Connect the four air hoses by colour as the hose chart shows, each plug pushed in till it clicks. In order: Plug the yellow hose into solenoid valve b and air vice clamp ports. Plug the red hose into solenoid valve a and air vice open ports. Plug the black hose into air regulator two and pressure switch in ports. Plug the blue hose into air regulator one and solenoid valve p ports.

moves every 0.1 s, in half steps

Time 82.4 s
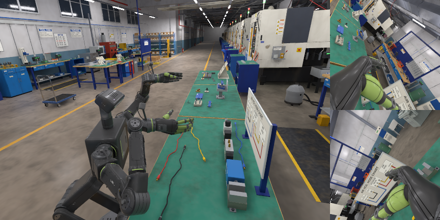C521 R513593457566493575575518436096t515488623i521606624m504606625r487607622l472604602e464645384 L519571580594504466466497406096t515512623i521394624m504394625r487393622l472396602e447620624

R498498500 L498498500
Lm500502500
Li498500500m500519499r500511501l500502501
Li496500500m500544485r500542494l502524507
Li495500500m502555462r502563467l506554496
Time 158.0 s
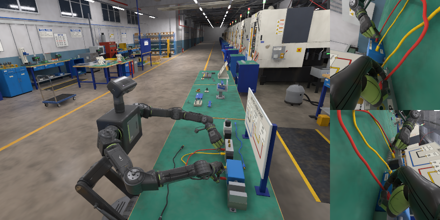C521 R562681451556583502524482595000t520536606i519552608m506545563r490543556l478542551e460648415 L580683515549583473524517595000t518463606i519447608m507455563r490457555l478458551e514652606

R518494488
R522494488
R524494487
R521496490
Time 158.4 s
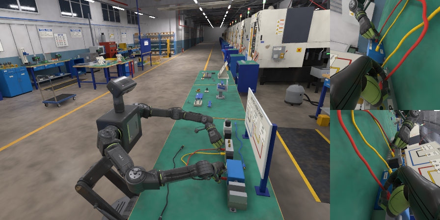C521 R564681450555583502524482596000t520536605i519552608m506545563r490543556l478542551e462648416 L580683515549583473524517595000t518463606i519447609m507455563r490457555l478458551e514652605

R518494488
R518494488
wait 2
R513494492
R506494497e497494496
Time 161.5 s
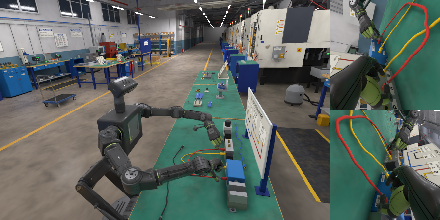C521 R560675452556583501524482595014t517526607i517568607m506544574r490541566l479539559e457645412 L577677517549583473524517595014t517474606i517432608m506456574r490460566l479461560e514649609

R451432509500502500500 L452430515500498500500
R450434507500506500500e463466474 L450434517500496500500
R453446501500512502500e463462476 L457448520500490502500
R460464491499518504500e464472480 L468466522502484502500
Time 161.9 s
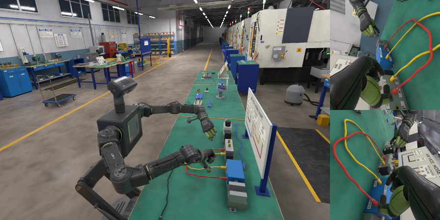C521 R549662453556583498529482594014t517526607i517568607m506544574r490541566l479539559e448637406 L567664521550583475520517596014t517474606i517432608m506456574r490460566l479461560e511643618

R466484484499526504500 L476484523502478502500
R469500477499532504500 L482498524503474504500
R471502475499534504500 L484504525503472504500e488484525
R473504475499536504500 L485504527505472503500
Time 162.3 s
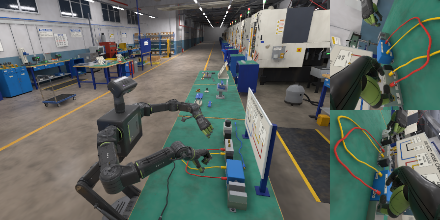C521 R542661447551585485550485585014t517526607i517568607m506544574r490541566l479539559e440634402 L563663526552584486501515599014t517474606i517432608m506456574r490460566l479461560e509639624

R473504475499536504500 L485504529505472503500
R473504475499536504500 L487504527503472504500
R473504473499536504500 L487506527503472504500
R474504472499536504500 L487506527505472503500
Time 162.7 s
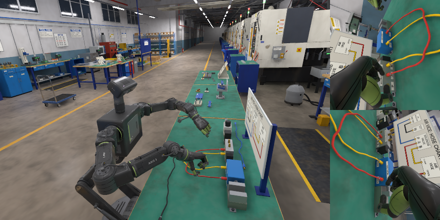C521 R536663441542586472572487568014t517526607i517568607m506544574r490541566l479539559e434633401 L560664533551586500480512597014t517474606i517432608m506456574r490460566l479461560e507638627

R474506472499536504500 L487504527504470501500
R475506474499536504500e491494498 L487504527502470502500
R473504475499536504500e493494497 L487506527503472504500
R473502473499536504500e496496499 L487506527505472503500
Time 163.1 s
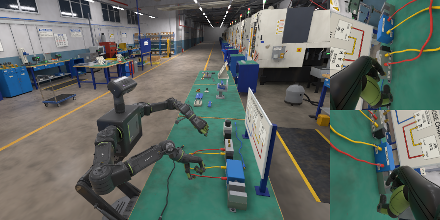C521 R530664434530587461588490546014t517526607i517568607m506544574r490541566l479539559e432632400 L558666539548587513459509591014t517474606i517432608m506456574r490460566l479461560e506638628

R474504472499536504500e500498500 L487504527505472503500
R474504472499536504500e504498501 L487504527505472503500
R474506472499534504500e504500501 L489506527505470503500
R474506472497536507500e506498501 L489506527505470503500
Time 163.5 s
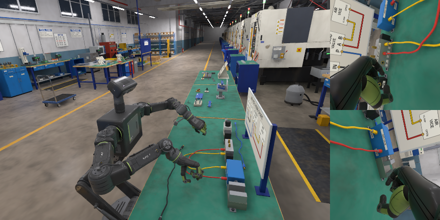C521 R524666427516588454598493521014t517526607i517568607m506544574r490541566l479539559e431632400 L555668546542587526439505579014t517474606i517432608m506456574r490460566l479461560e507637627

R474506472497536507500 L487506527505472503500
R474504472499536504500 L487504529502472502500
R474504472499536504500 L487504529502472502500
R477504474497532505500 L489506527505474503500
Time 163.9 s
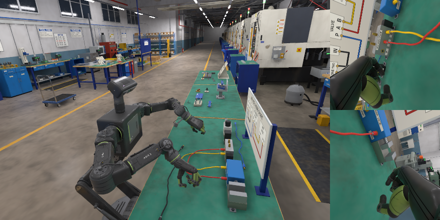C521 R518667420499588452600497493014t517526607i517568607m506544574r490541566l479539559e433632400 L552669552533587536424503564014t517474606i517432608m506456574r490460566l479461560e508638626

R479506475497528505500 L490506522505476503500
R482504481499524504500 L493504518502480502500
R488500488500516502500 L494502513502488502500
R493498495500508500500 L495500507502494502500
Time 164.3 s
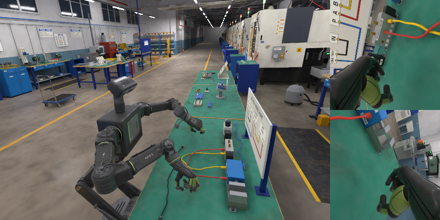C521 R514669416489587452597499476014t517526607i517568607m506544574r490541566l479539559e434632401 L550670556526587543415500553014t517474606i517432608m506456574r490460566l479461560e509638624

L496498503
hold
hold
B497497500
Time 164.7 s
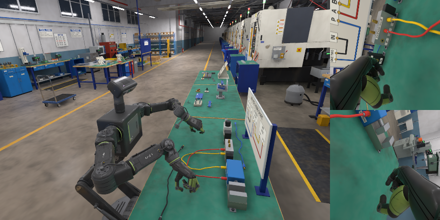C521 R514669416488587452597500474014t517526607i517568607m506544574r490541566l479539559e434632401 L550670556525587543415499552014t517474606i517432608m506456574r490460566l479461560e509638624

B488490500
R496498499500500500500 B477479500
B467470500
B462465500
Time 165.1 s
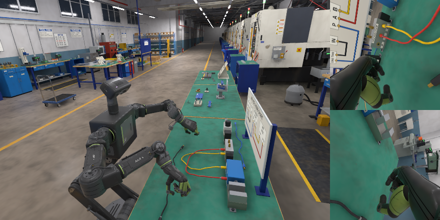C521 R501669409487587452597500474014t517526607i517568607m506544574r490541566l479539559e423632395 L537670550525587543414499552014t517474606i517432608m506456574r490460566l479461560e498638618

B462465500
B467470500
R509500506 B475477500
B486488500
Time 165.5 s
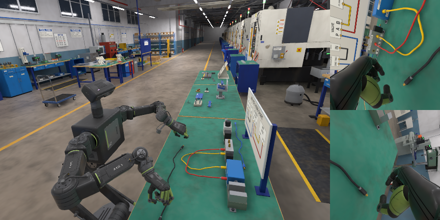C521 R484669400488587452597499474014t517526607i517568607m506544574r490541566l479539559e406632386 L520670540526586543415499552014t517474606i517432608m506456574r490460566l479461560e480638609

hold
hold
hold
hold
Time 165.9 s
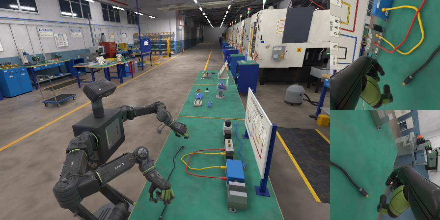C521 R485669401488587452597500475014t517526607i517568607m506544574r490541566l479539559e405632385 L521671542525587543414499552014t517474606i517432608m506456574r490460566l479461560e479638609

hold
hold
hold
hold
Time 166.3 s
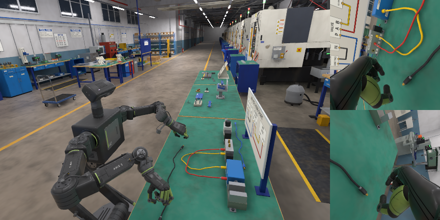C521 R484669400488587452597500474014t517526607i517568607m506544574r490541566l479539559e404632385 L520670541525586543415499552014t517474606i517432608m506456574r490460566l479461560e479638608

R500514502 L498514502
R498532502 L496532503
R496550503 L496550503
R498564502 L496562503
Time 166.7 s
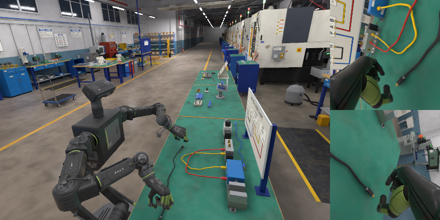C521 R484678400487587452597500474014t517526607i517568607m506544574r490541566l479539559e404634385 L520679541525587543415499552014t517474606i517432608m506456574r490460566l479461560e479641609

R498566502 L496564503
R498560502 L496558501498498500500
R498544502 L496544503
R498530502 L498530500
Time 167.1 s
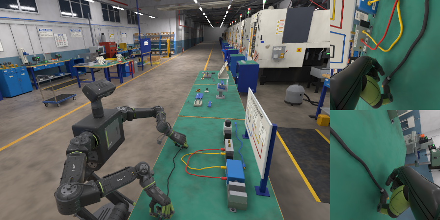C521 R485690400487587452597500474014t517526607i517568607m506544574r490541566l479539559e405639386 L520691541524587543414499551014t517474606i517432608m506456574r490460566l479461560e477647609

R498518500 L498520502
R498512500 L498512500
hold
R498504502
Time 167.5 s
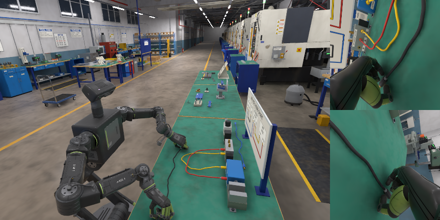C521 R485691400488587452597499474014t517527606i517568607m506544574r490541566l479539559e405640386 L520692541525587543414500551014t517474606i517432607m506456574r490460566l479461560e477649609

hold
R498504500500500500500i500500501
Rt501499500 Lt500500501
Rt501504500i500496501 Lt500495501i500504501
R498502500
R498502498i501495500 Lt501496500i501505500
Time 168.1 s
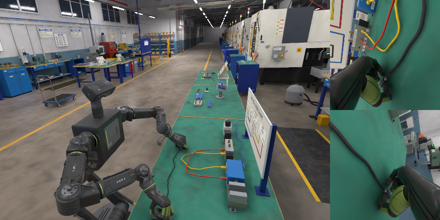C521 R485691400489587452597499474010t517530606i517565607m507544574r490541566l479539559e405640386 L520692541525587543414500551009t517470607i517435608m506456574r490460566l479461560e477649609

Rt500502500i500495500 L496504503i501505500
Rt500502500
Ri500496501 Lt500499500i500504501
Rt500502500i500496501 Lt500498500i500504501
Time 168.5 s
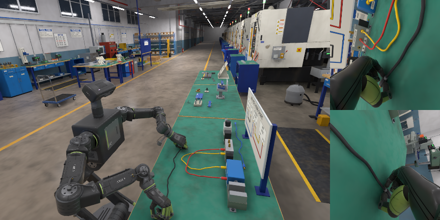C521 R485691400488587452597499474005t517532606i518560607m507543574r490541566l479539559e404640386 L520692541525587543414500551005t517468606i518439607m506456574r490460566l479461560e477649609

Rt500503501i500496501 Lt500497500i500504501
Rt500503500i500496500 Lt500501500i500502500
Rt500501499i500499499 Lt501497498i501504498m500500499r500500499l500499499
Rt501505497i501494497m500500498r500500498l500501499 Lt502492496i502508496m500500497r500500497l500500497
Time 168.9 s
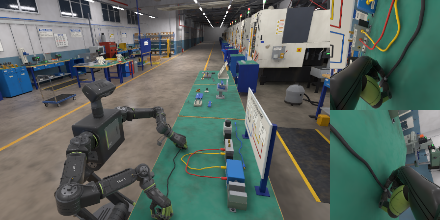C521 R485691400488587452597499474003t517533606i518559608m507544574r490541566l479539559e404640386 L520692541525587543414500551004t517468606i518440607m506457574r490460566l479461560e477649609

Rt502510494i502490494m500500497r500500497l501500497 Lt502487494i502511494m500500497l501500497
R496500501t502512494i502488494m500500497l501501497 L496502501m500500497r500500497l501500497
R496496501t502512494m500500497r500500497 L496496501i502511495m500500497r500500497l501499497
R496488501m500500497r500500497l501500498 L496488503m500500497e502488502
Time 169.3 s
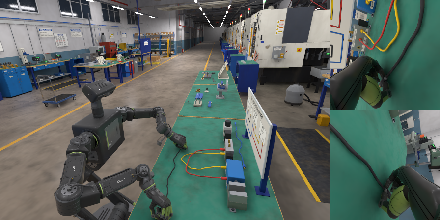C521 R485691400488587452597499474002t518534606i518558607m507544570r490541562l479540556e404640386 L520692541524587543414499551002t518466606i519441607m506456569r490460561l479460555e477649609

R498472502t501510495i502489495m500500497l500500498e502486500 L500472502t501490495i502510495m500500497r500500497l500500498
R503454506t500506497i501493497m500500497r500500497l500500498e508476501 L503454504t500494497i500506497m500500497r500499497l500500498
R510438512500496500500t500505498i501495497m500500497l500500498e513476502 L507438507t500496498i500505498m500500497l500500498
R516426519498492500500m500500497r500501497l500501498 L514426512m500500497r500499498l500499498
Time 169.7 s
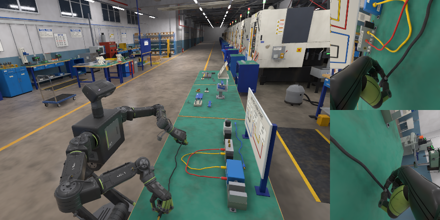C521 R486681402489587452597499476002t518534606i518558608m507544566r490540559l479540553e405636386 L521681542525587543414499551003t518466606i518441607m506456565r490459558l479460553e478644610

R523418526498490500500m500500497l500501498 L525416514502498498500r500499498
R531422533498488502500r500501498 L532418517m500499498l500499499
R540428541498484502500 L538426519500496500500
R545438547498482500500m500501499r499501499l500501499 L541434523500496500500r499499499l500499499
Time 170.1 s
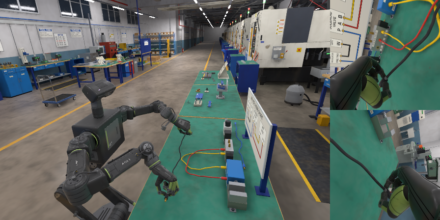C521 R493666408493586450599500485002t518534606i518558608m507544564r490541557l479541552e413631388 L528666545524586544413499549003t518466606i518441607m506456563r490459557l478459552e478637610

R543450545498482500500 L541446523502498498500
R538460542500482500500 L538460519502498498500t500495498i501506497r500498499
R528472529500486500500 L527472513t501493497i502507496
R516482519500492498500 L516482509500498498500t500496498i501505497
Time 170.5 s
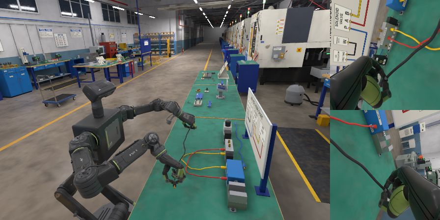C521 R502657417499586448600501498003t518534606i518558608m507545563r490542556l478542551e422628392 L537657550524586545412500548003t517466606i519441607m506455563r490457556l478458551e479633609

R506492509 L505490505
hold
R498498500500500500500
hold
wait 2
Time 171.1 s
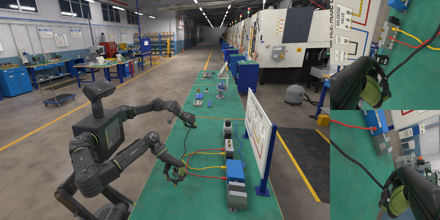C521 R503657418500586448600500499003t518534606i518558608m507545563r490542556l478542551e423628393 L537657550524586545412500547003t517466606i518441607m506455563r490457556l478458551e479633609

R498498498 L498498498
L498500498
Le502496500
hold
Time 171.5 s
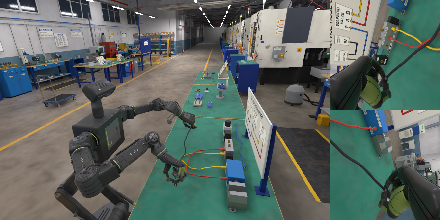C521 R503657417500586448600500499003t518534606i518558608m507545563r490542556l478542551e423628393 L537657550524586545412500547003t517466606i518441607m506455563r490457556l478458551e479632609

R498500500
R498500500
B501502500
B502509500
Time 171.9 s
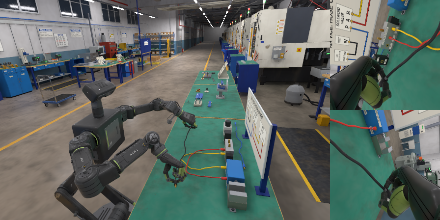C521 R503657417500586449600500499003t518534606i518558608m507545563r490542556l478542551e423628393 L537657550524586545412500547003t517466606i518441607m506455563r490457556l478458551e479632610

L500498502 B505518500
B508528500
B510537500
B512545500
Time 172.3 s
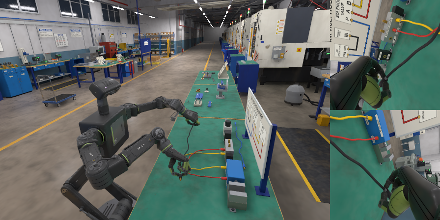C521 R511657430500586449600500499003t518534606i518558608m507545563r490542556l478542551e429628403 L545657562524586545412500547003t517466606i518441607m506455563r490457556l478458551e485632620

B515552500
B516557500
B517560500
Rt499504498i501494496r500501499 B518563501
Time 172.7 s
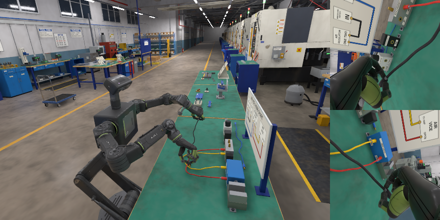C521 R524657453500586449600500499003t518534606i518558608m507545563r490542556l478542551e441628425 L558657585524586545412500547003t517466606i518441607m506455563r490457556l478458551e498632642

B518564501
B517564500
B517562500
B517559500
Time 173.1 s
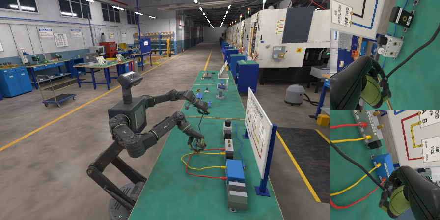C521 R537657476500586448600500499003t517534606i518558608m507545563r490543556l478542551e456628451 L571657608524586545412500547003t517466606i518441607m506455563r490457556l478458551e512632668

B515553500
B513547500
B511540501
B509532500
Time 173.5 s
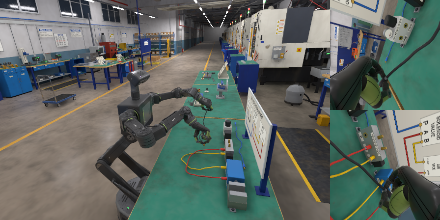C521 R549657497500586448600500499003t517534606i518558608m507545563r490543556l478542551e467628470 L583657629524586545412500547003t517466606i518441607m506455563r490457556l478458551e523632687

B506523500
B504514500
hold
hold
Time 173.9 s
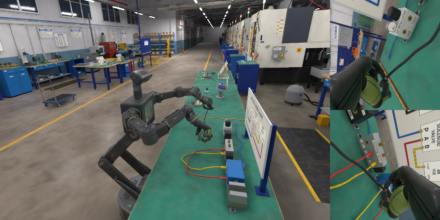C521 R552657501500586448600500499003t517534606i518558608m507545563r490543556l478542551e471628476 L586657634524586545412500547003t517466606i518441607m506455563r490457556l478458551e527632693

hold
hold
hold
hold
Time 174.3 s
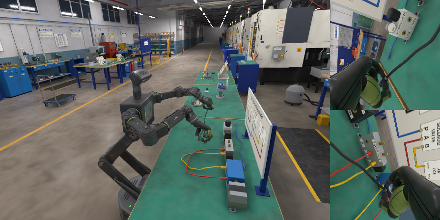C521 R551657501500586448600500499003t517534606i518558608m507545563r490543556l478542551e471628476 L585657633524586545412500547003t517466606i518441607m506455563r490457556l478458551e527632693

hold
hold
R499498504500496500500 L497498496500504500500
R500498512502492498500 L495498493498508498500
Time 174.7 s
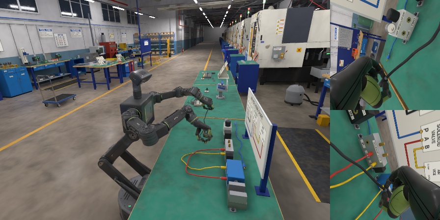C521 R552657502501586449600500501003t517534606i518558608m507545563r490543556l478542551e471628476 L586657633525586544413500549003t517466606i518441607m506455563r490457556l478458551e527632693

R502498522504484497500 L494498487496516499500
R504498530504476497500 L492498481496524499500
R507498537503470495500 L491498475496530499500
R510498541505468495500 L491498471493534497500
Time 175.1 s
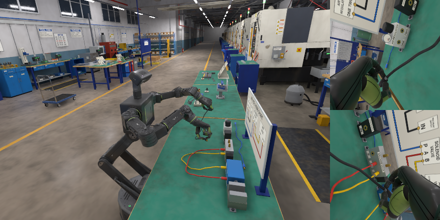C521 R554657509513587452598497521002t517534606i518558608m507545563r490543556l478542551e470629475 L585657628534587536424503565003t517466606i518441607m506455563r490457556l478458551e525633695

R510498543505466495500 L490498469493534497500
R508498543505464495500 L493498471493534497500i501506497
R508498543505466495500 L493498471494534499500
R510498543505466495500t500505498i501493496 L491500471494534499500
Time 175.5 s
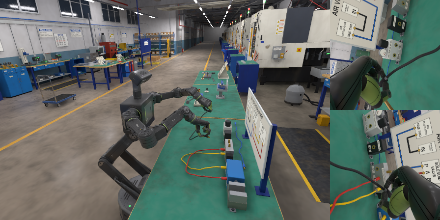C521 R557657519528588460589492545002t517534606i518558608m507545563r490543556l478542551e469631475 L583657620543588522444507582003t517466606i518441607m506455563r490457556l478458551e523635698

R510500543505464495500t500504498i501494496 L491500471491534498500t501494498i502507496
R510500543507466495500t500505498i501493496 L493498471491536498500t501493497i502509495
R510498541507466495500t501506497i502492495e502504500 L493500471494536499500t501491496i502510494
R510498541505464495500t501508496i502491494e504500501 L493500471494534499500t501490495i501511494
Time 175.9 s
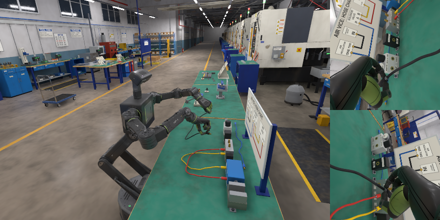C521 R560657529540588473573487567002t517534606i519558608m507545563r490543556l478542551e469632475 L582658613547588505468512594003t517466606i519442607m506455563r490457556l478458551e522637699

R510498541505464495500t501509496i502490494 L493500471494534499500t502488494i502511493
R508500543505466495500t501510495i502489493 L493500471493534497500
R510502543505466495500t501512494i502487492 L493498471493536497500t501487494i502513493
R510500543505464495500 L493498471494536499500i501513493e506506491
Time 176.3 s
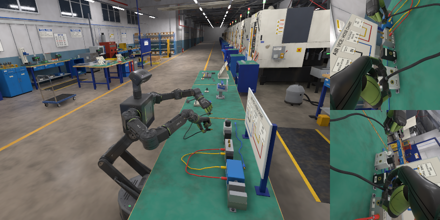C521 R563658539548587488552482583000t517537605i523554606m507545563r490543556l478542551e472634476 L581658606548587488494517598001t516465606i526443607m506455563r490457556l478458551e523639699

R512498541505464495500t502512494i500490494 L493500471494534499500e510506486
R512500541505466495500i497492496 L493500473493534497500
R512502541505468495500t503509496i496494498 L495502472493534497500t505490496i493509494
R511504539505468495500t502508496i495495498 L497504472493532497500t506495498i493506495m500499499
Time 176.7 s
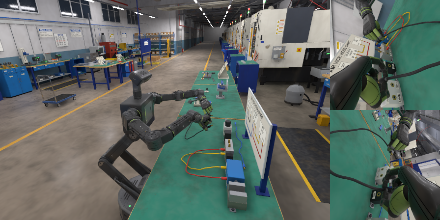C521 R566658548552585504529477593000t516537605i522554607m507545563r490543556l478542551e477637480 L580658599544585471519522596001t515465606i521442608m506455563r490457556l478458551e525642695

R516516530505472495500t502505498i496496499m500501499 L503518475496526499500t506496499i495506496
R520534521504480497500i499495498 L510534480496520499500i501506496
R524548510502488498500t502507497i501493497 L517548485498512500500t501495498
R525556502500494498500t502506497i501494497 L522554488500506500500t500494497
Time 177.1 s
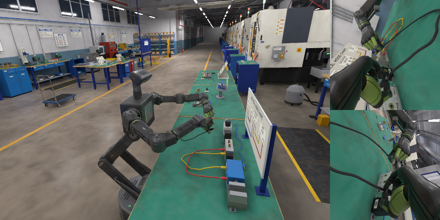C521 R572667552553584513516475596000t516536606i519554607m507546562r490543556l478542551e482644484 L583667594540584464531524592004t519467607i518442607m506454562r490457556l478458551e527647689

R524550496 L523550492
R519540494500500500500t502507497e510514512 L519540494
R511524496 L513524495
R506512497 L508512499
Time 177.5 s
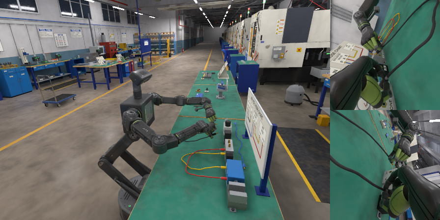C521 R576675552553584513515475596000t516536606i519554607m507546562r490543556l478542551e483648487 L587675593539584464532524592004t519467607i518442607m506454562r490457556l478458551e528652685

R502504498 L502504500
hold
hold
R498498500
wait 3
L498496500
hold
hold
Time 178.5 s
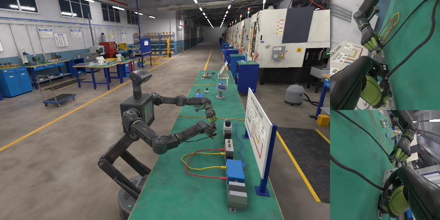C521 R576675551553584513515475596000t516536606i519554607m507546562r490543556l478542551e484649487 L588676593540584464532524592004t519467607i518442607m506454562r490457556l478458551e528652685

hold
R510500510500504500500 L503500481500496500500
R522506518500508500500 L507504462500492500500e512494475
R527514524500510500500 L510510455500490498500
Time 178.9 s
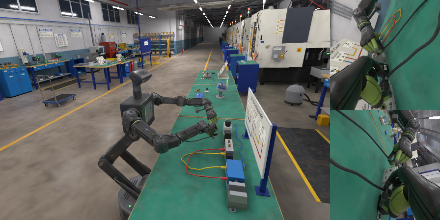C521 R580677554553584511519475595000t516536606i519554607m507546562r490543556l478542551e486648489 L589677588541584465528524593004t519467607i518442607m506454562r490457556l478458551e530652682

R527518524500510500500 L512514455500490498500
R525526516500506500500 L512522467t499494497
R523528506500504498500 L515524481500496498500
R518522499 L517520491
